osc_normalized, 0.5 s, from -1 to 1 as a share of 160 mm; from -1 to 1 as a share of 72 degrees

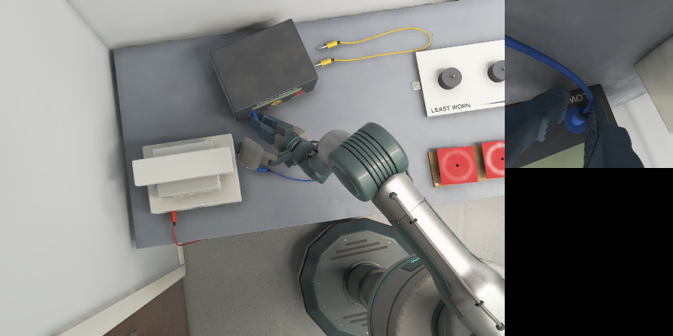R 607 337 941, 65 52 -55, -21 82 53, 23. Base. Camera 335 393 2311, 11 -2 -99, -21 -98 -1

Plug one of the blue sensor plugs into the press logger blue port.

[-0.083, -0.098, 0.155, 0.000, 0.000, 0.000, 0.50, 0.000, 0.000, 0.000]
